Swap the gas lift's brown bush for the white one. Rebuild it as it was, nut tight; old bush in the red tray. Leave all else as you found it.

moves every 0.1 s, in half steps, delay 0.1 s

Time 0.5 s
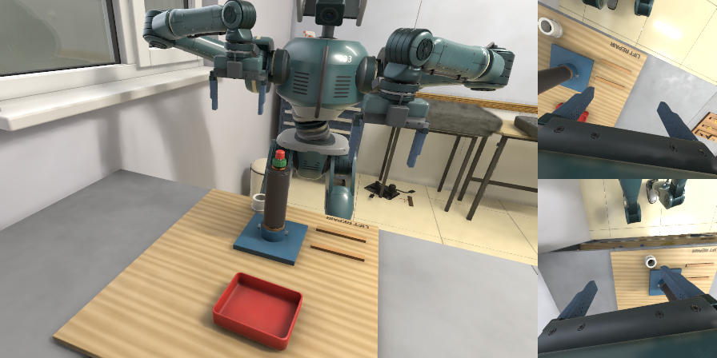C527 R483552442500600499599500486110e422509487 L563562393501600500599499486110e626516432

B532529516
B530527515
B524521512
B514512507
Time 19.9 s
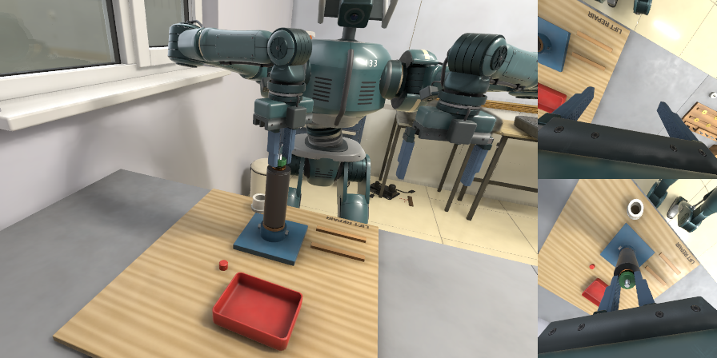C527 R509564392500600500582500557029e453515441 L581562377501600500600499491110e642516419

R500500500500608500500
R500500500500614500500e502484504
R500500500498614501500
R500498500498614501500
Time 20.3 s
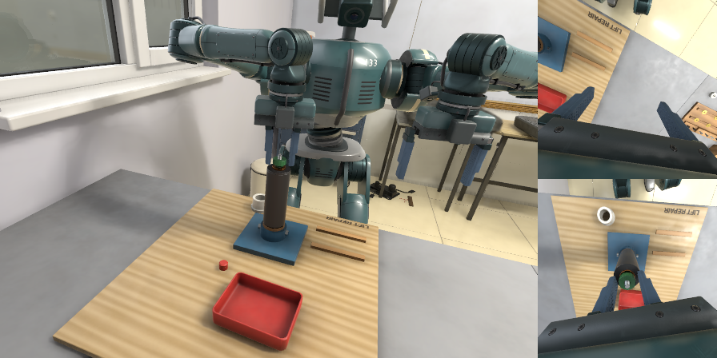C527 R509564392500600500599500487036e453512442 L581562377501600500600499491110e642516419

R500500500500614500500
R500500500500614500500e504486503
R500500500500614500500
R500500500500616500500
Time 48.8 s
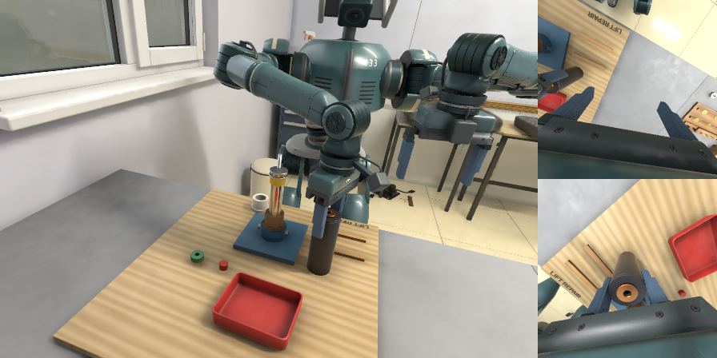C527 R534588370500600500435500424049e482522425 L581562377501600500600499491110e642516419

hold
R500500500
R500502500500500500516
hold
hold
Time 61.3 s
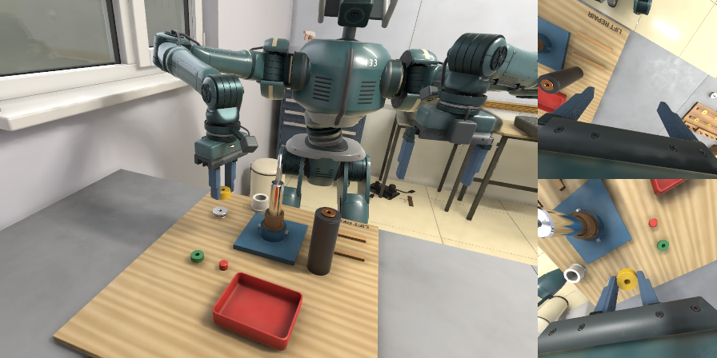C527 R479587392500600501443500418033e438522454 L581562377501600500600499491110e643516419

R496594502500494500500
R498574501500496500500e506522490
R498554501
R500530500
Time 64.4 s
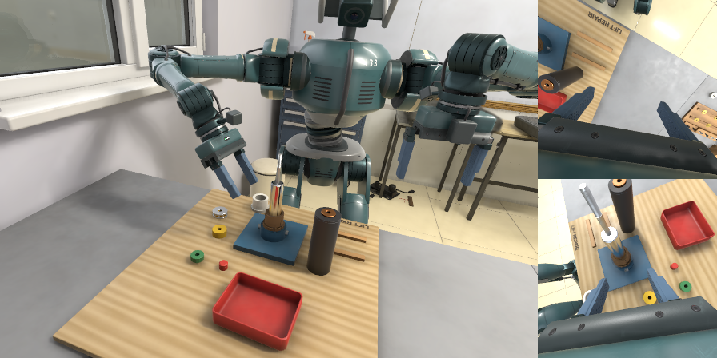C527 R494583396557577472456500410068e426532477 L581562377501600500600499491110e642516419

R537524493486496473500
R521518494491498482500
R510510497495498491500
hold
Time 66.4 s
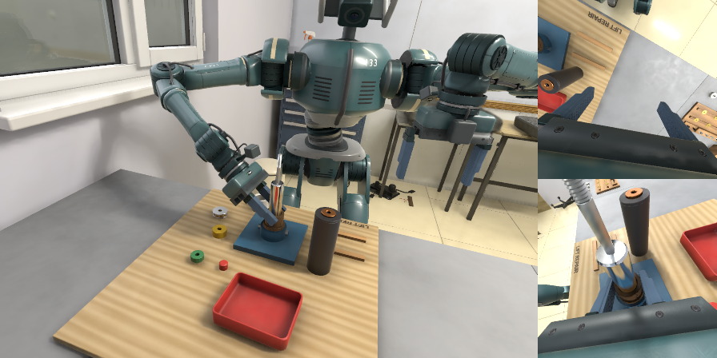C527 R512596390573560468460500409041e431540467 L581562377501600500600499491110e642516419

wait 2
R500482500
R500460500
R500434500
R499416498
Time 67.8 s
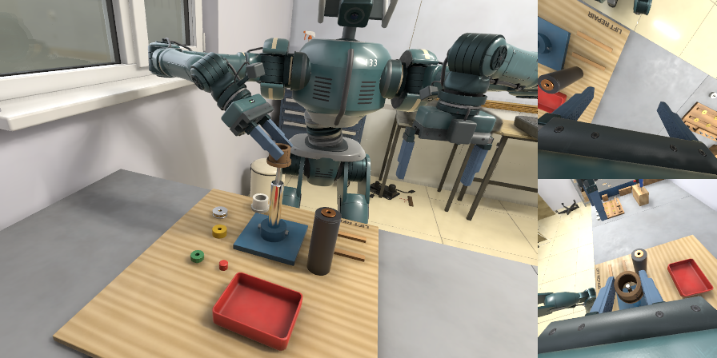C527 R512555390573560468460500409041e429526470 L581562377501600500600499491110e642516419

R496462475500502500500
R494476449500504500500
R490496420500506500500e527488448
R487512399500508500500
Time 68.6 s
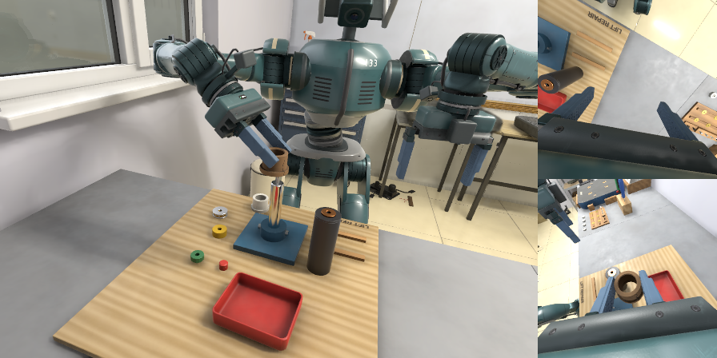C527 R508551363571560463454501411041e439525453 L581562377501600500600499491110e642516419

R487580417498510501500
R488590428498510501500
R491600442498510501500
R493604456498510501500
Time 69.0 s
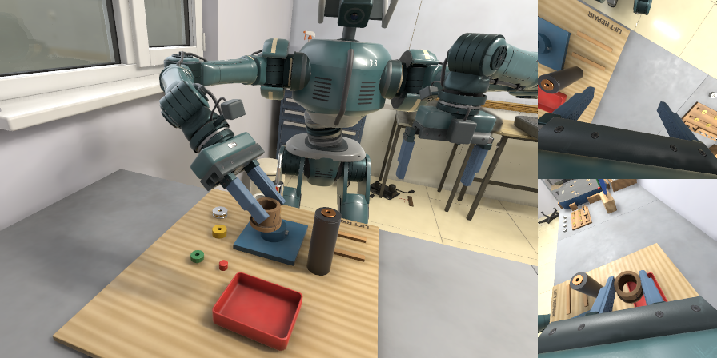C527 R506567346568560459448500415041e450533441 L581562377501600500600499491110e642516419

R494600471500508500500
R496586484500506500500e522536491
R496558493498506501500
R499532498
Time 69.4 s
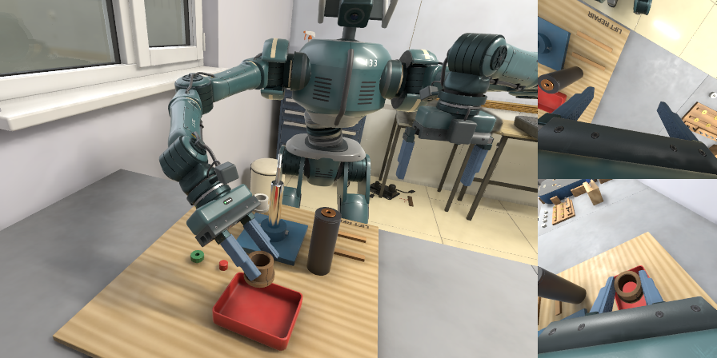C527 R505587339566560455443501417041e456543437 L581562377501600500600499491110e642516419

R498512501
R500504500
R500500500
hold
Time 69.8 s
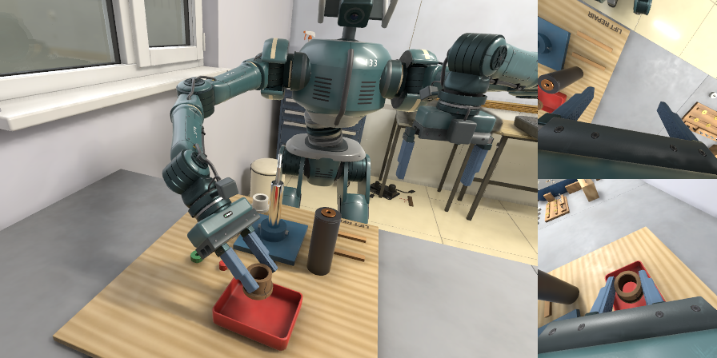C527 R505591338565560454442500418041e457545437 L581562377501600500600499491110e642516419

R500502500
R500514500
R500530500
R500544500
R501552502
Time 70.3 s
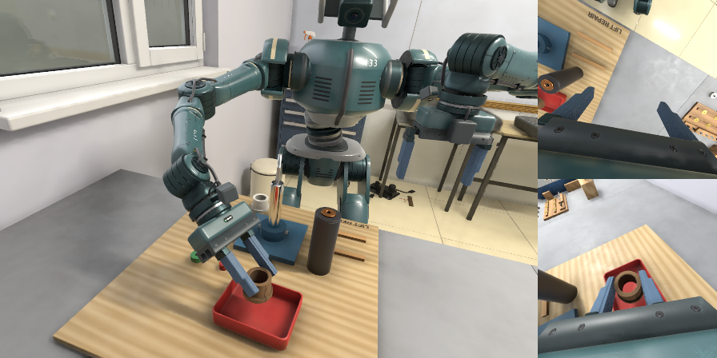C527 R505594338565560454442500418041e458546437 L581562377501600500600499491110e642516419

R501548502
R498536501
R500524500501500502500
R502514499
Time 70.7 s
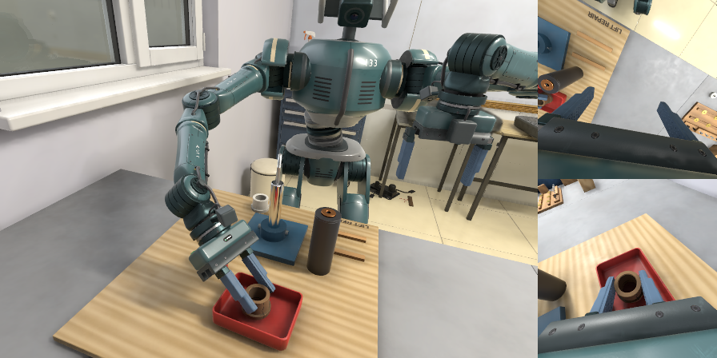C527 R505604338565560454442500418041e460552437 L581562377501600500600499491110e642516419

hold
hold
hold
R498506501
R498502501501500502519
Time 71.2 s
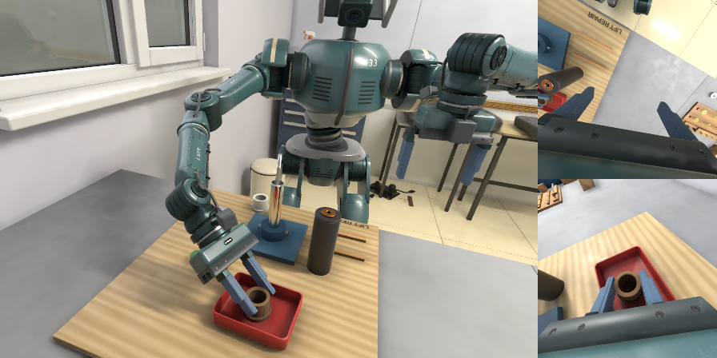C527 R505604338565560454442500418041e461552436 L581562377501600500600499491110e642516419

hold
R500500500
hold
hold
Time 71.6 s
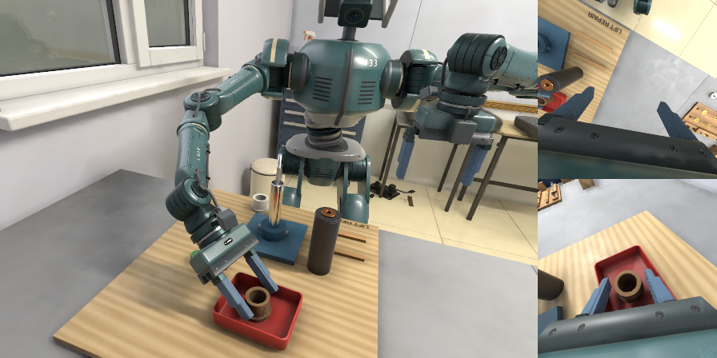C527 R505605338565560454442500418060e461552436 L581562377501600500600499491110e642516419

hold
R485486510
R471472522500500500512
R460462527
R461460533500496500500
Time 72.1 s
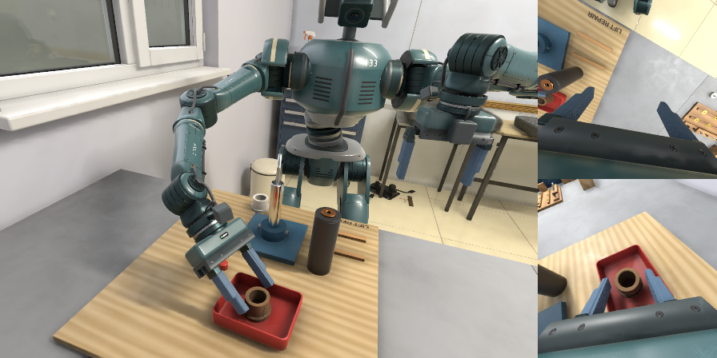C527 R502602340565560454442500419065e457550439 L581562377501600500600499491110e642516419

R469456545502486499500
R480456562502476499500
R490462586499468498500
R493472605499462498500
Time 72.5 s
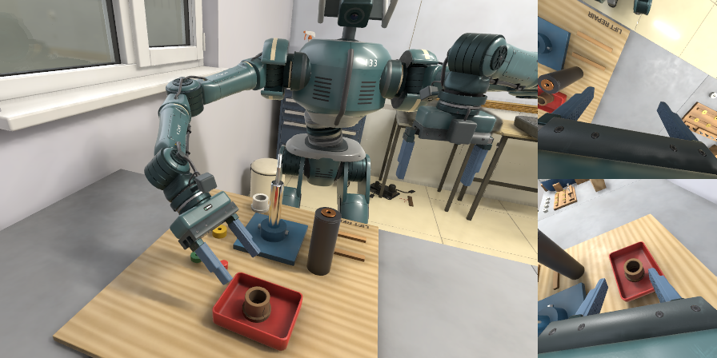C527 R495593350569561460449500414072e447546446 L581562377501600500600499491110e642516419

R494480615502460499500
R495488617502460499500e459486552
R496494619502458499500
R498500620502458499500
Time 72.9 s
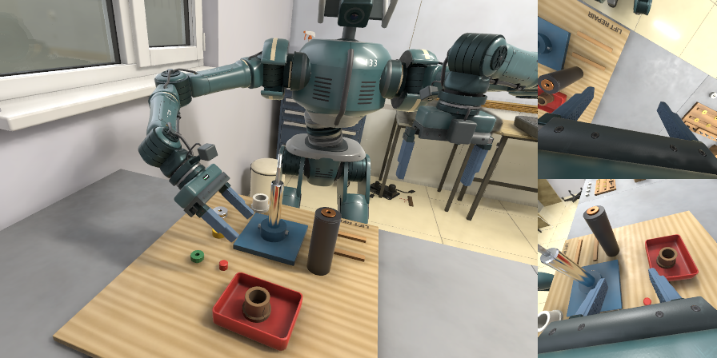C527 R493588373577561479474500403072e437543457 L581562377501600500600499491110e642516419

R499504622502458499500
R501510621502458499500
R503516620501458497500
R505524614501460497500
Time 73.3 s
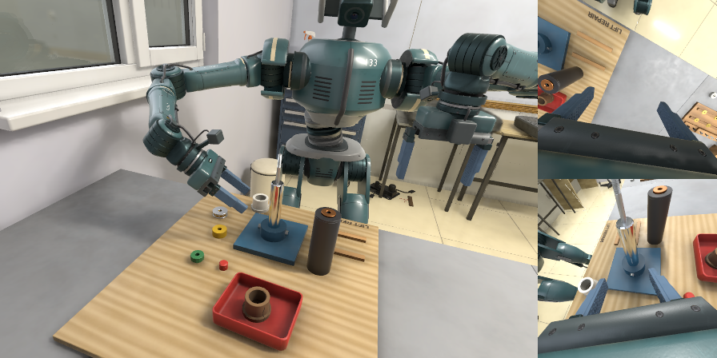C527 R493589398579561503504500400072e431542469 L581562377501600500600499491110e643516419

R506530596502464499500
R510536573500470500500e497502511
R509530545500480500500
R506520520500490500500
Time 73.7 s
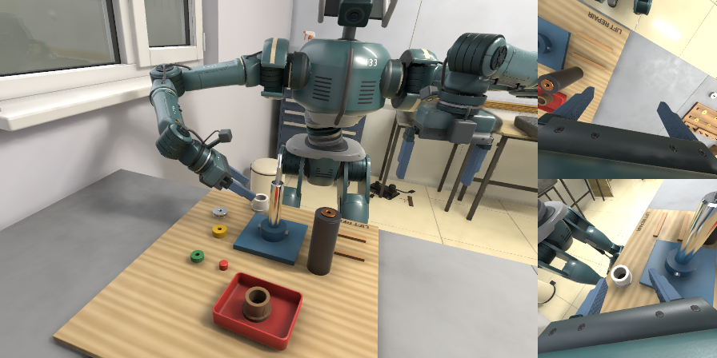C527 R494595418576560523529500404072e428542475 L581562377501600500600499491110e643516419

hold
R503504501
hold
hold
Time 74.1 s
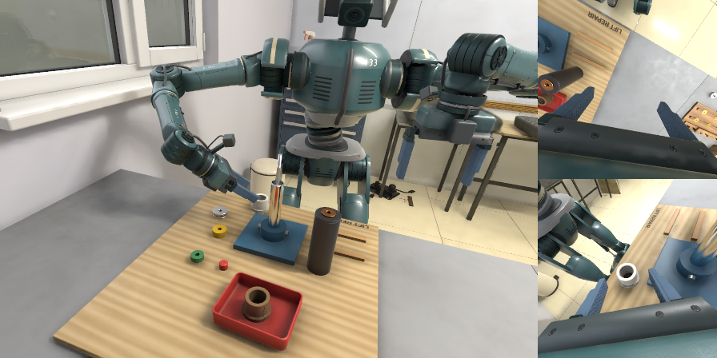C527 R495598421575560526533500406072e428543474 L581562377501600500600499491110e643516419

R512512505
R524524512502500499484
R535534516
R537534515500500500500
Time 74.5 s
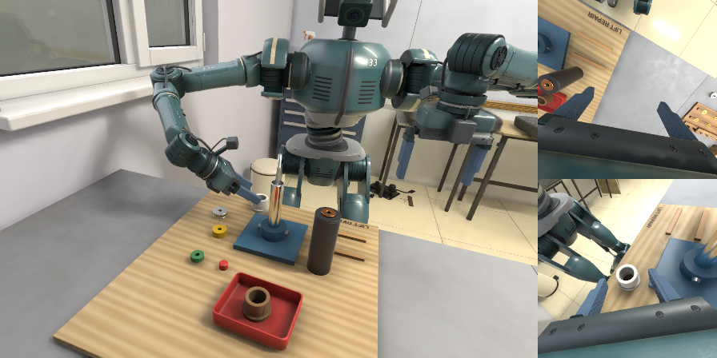C527 R498600422575560526533500406066e429544474 L581562377501600500600499491110e643516419

R529524512
R517512507500502500460
R505504502500500500460
R500502500500498500460
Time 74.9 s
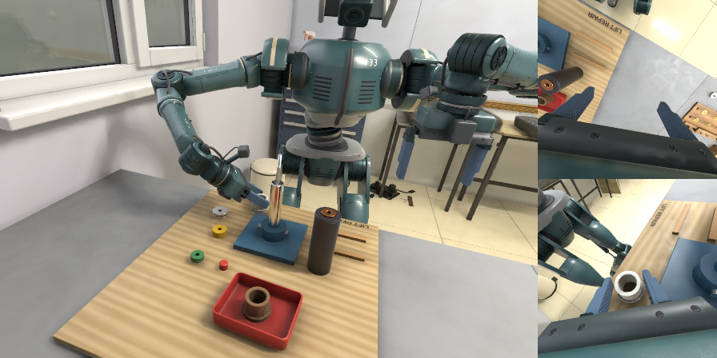C527 R503605425576560526533500405047e429546473 L581562377501600500600499491110e643516419

R500502500500498500490
R500502500500500500490
R500502500498500501490
hold
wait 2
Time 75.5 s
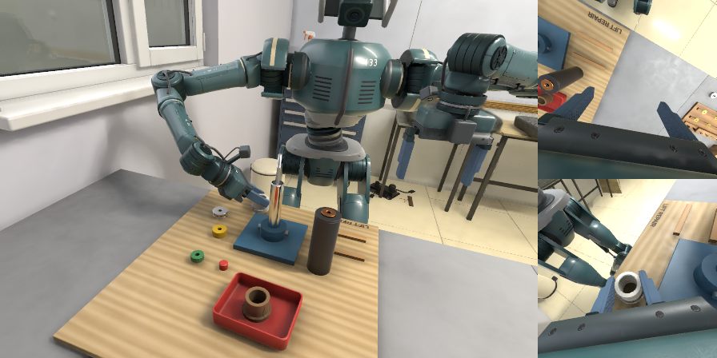C527 R504606425575560527534500406040e430546473 L581562377501600500600499491110e642516419

R499482498
R499460498500502500500
R501432497500506500500
R503410496502512499500
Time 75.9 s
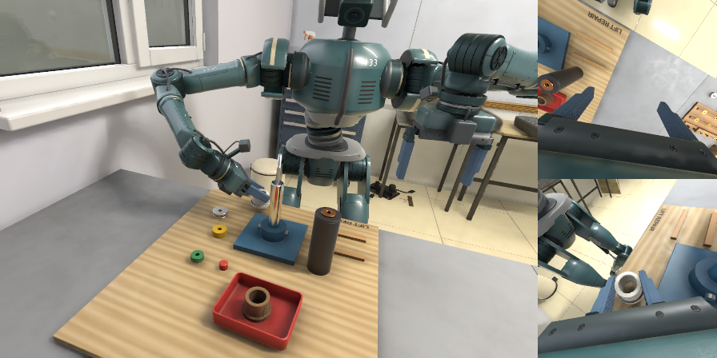C527 R504600424575560526532500405040e429545474 L581562377501600500600499491110e642516419

R502398490500520500500
R503396485500528500500
R506398477500534500500
R509400469499536498500e490466525
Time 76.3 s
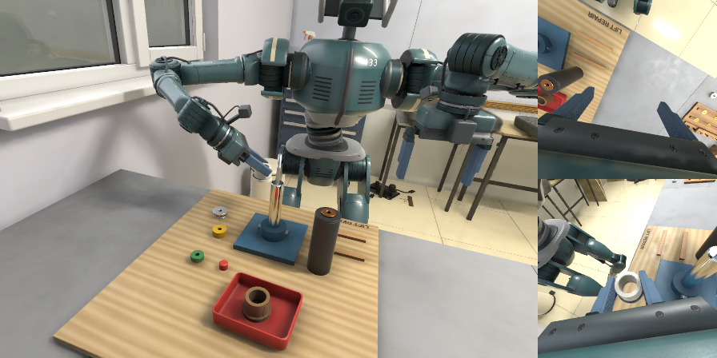C527 R504579422578561513516500401040e426539480 L581562377501600500600499491110e643516419

R510402459499534498500
R511406452502534499500
R514414439502534499500
R515422429500534500500
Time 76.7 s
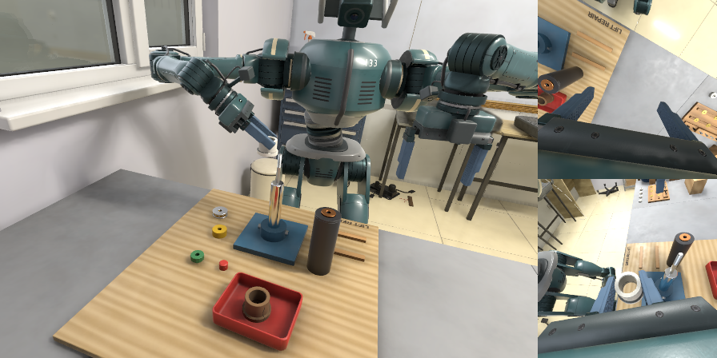C527 R506559413579561493491501400040e425533483 L581562377501600500600499491110e642516419

R520436416498534501500
R522452410497534499500
R518480421499528498500
R512510440500522500500
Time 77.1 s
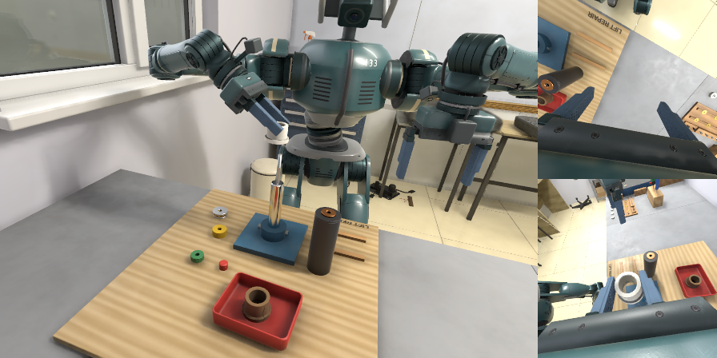C527 R511546396576560474468500405040e428529473 L581562377501600500600499491110e642516419

R506536468500514500500
R502552490
R500562500
R500564500
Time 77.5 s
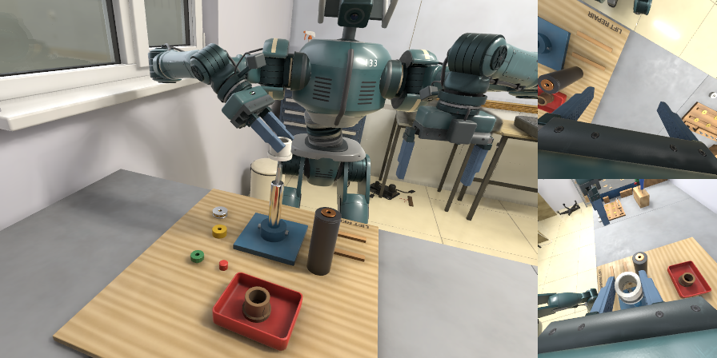C527 R512554390573560468460500408040e429531469 L581562377501600500600499491110e642516419

R501558502e496510506
R501546502
R500528500
R500516500
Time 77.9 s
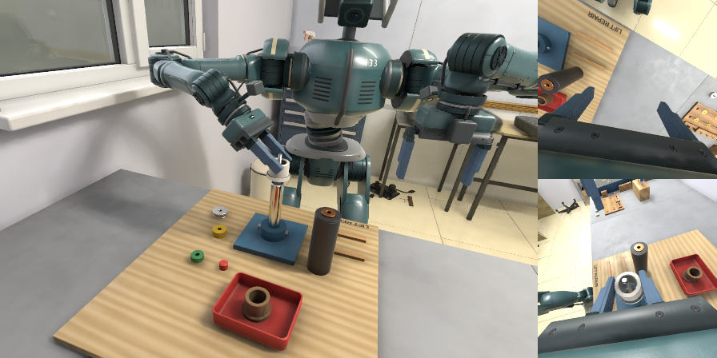C527 R512565390573560468460500408040e429533470 L581562377501600500600499491110e642516419

R500506500
hold
hold
R501508502
R501516502
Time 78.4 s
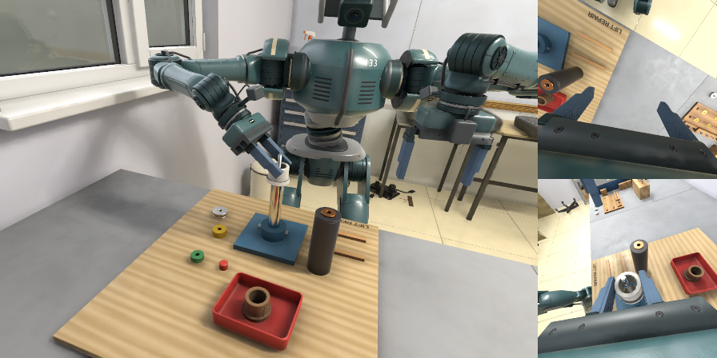C527 R512567390573560468460500408040e429534470 L581562377501600500600499491110e642516419

R501520502
R498518501
R500512500
R500504500
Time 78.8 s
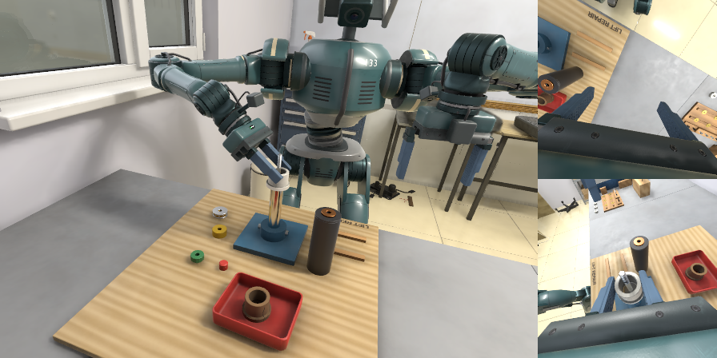C527 R512570390573560468460501408040e429535470 L581562377501600500600499491110e642516419

hold
hold
R500520500
R500544500
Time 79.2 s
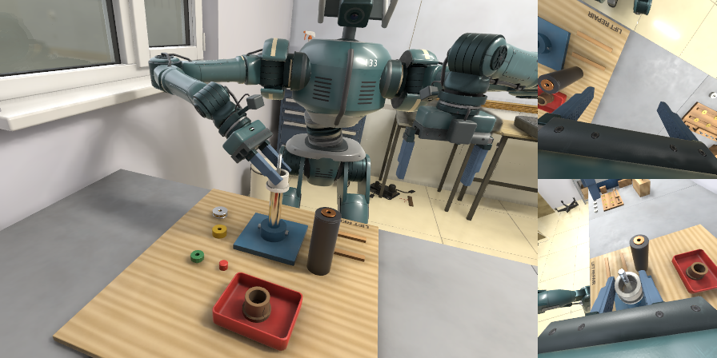C527 R512571390573560468460500408040e429535470 L581562377501600500600499491110e642516419

R500570500
R498582501
R499584503
R499576503
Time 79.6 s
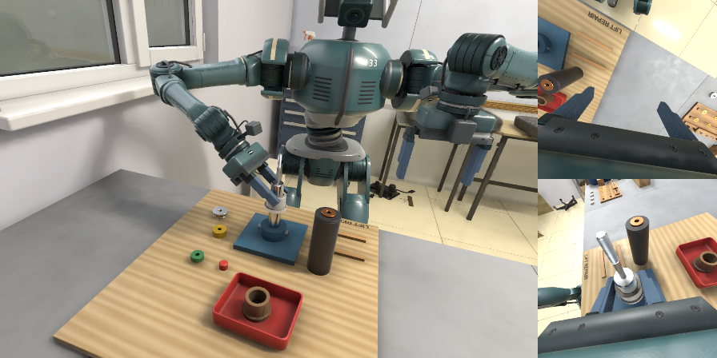C527 R512586390573560468460501408040e430540470 L581562377501600500600499491110e642516419

R501554502
R501532502
R501514502
hold
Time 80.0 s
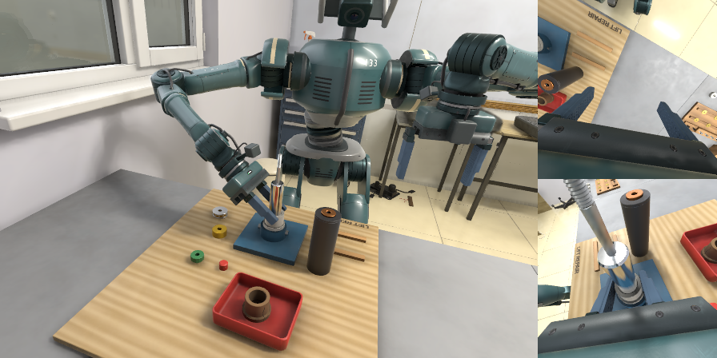C527 R512595390574560468460500408040e431545469 L581562377501600500600499491110e642516419

hold
R501504502
R501502502501500502522
hold
hold
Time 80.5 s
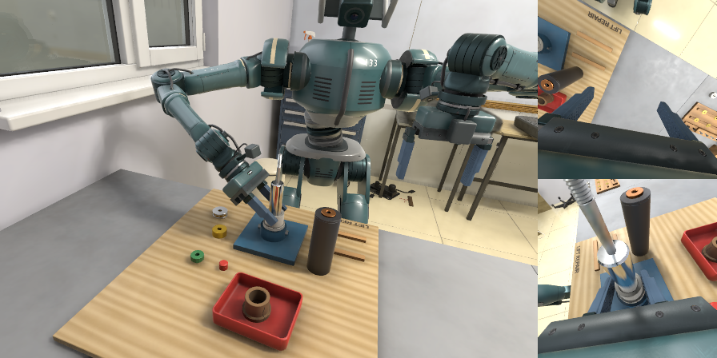C527 R512596390573560468460501408050e431545469 L581562377501600500600499491110e642516419

hold
hold
hold
R483486506
R467472515500500500494
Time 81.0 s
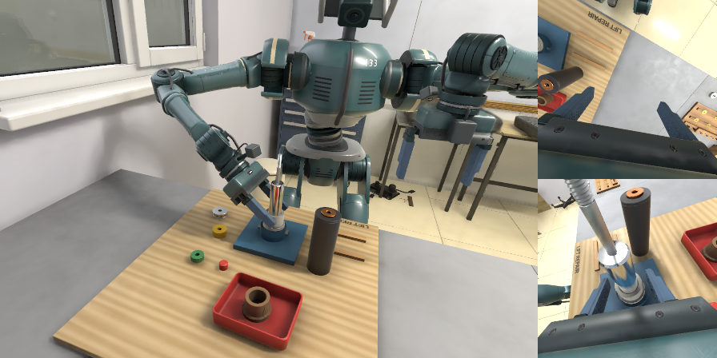C527 R512596390573560468460501408062e431545469 L581562377501600500600499491110e642516419

R452460520
R450458521501500502500
R457464517503500510500
R466472513507502519500
